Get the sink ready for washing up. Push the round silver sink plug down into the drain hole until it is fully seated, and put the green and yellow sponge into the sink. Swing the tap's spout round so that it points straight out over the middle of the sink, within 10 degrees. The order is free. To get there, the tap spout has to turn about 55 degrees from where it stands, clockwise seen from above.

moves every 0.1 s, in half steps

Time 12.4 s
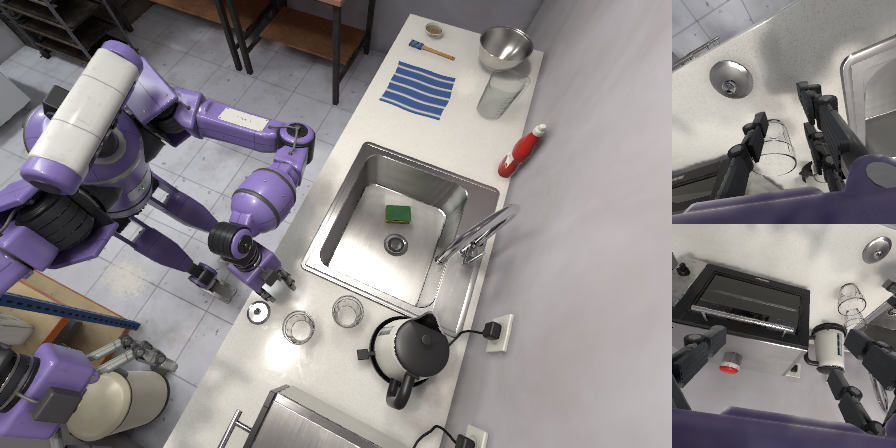C566 R428646233553582478538500593128e322637235 L464710293524595483560499580044e477670381

L439498440498508500500
L455500455498508500500
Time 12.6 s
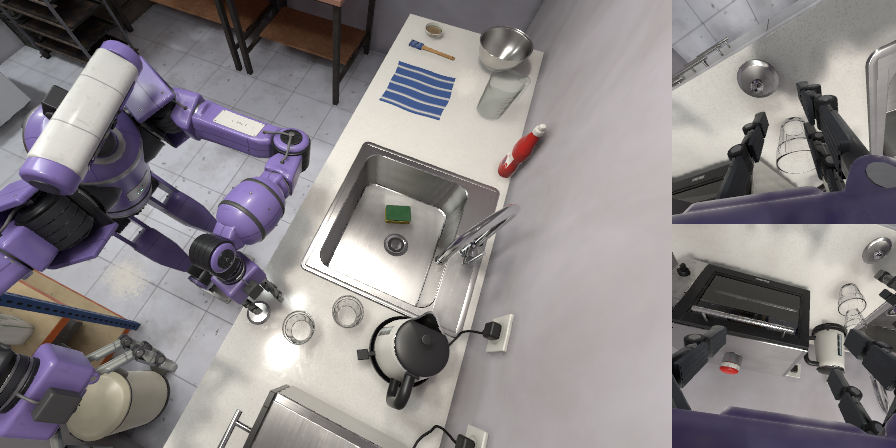C566 R427647232553582478538500593128e322637235 L457710286524595482562499578044e475668373

L470498468
L482500484
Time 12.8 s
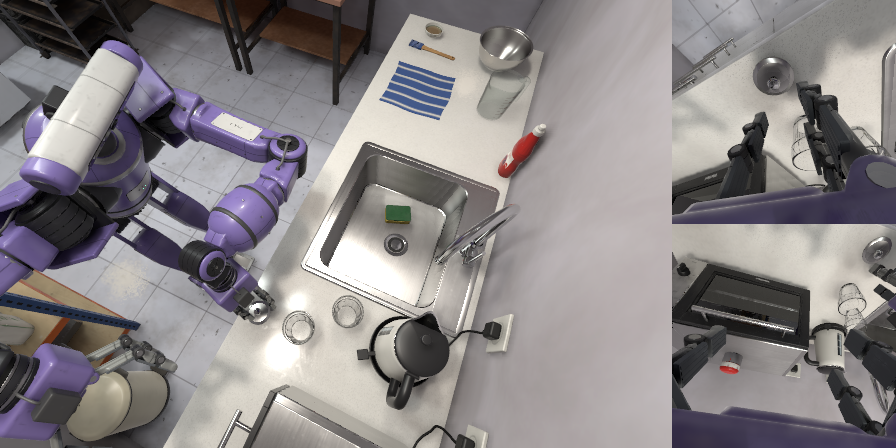C566 R427646232553582478538500593128e322637235 L454710283524595481564500577044e473667369

L492500494
hold
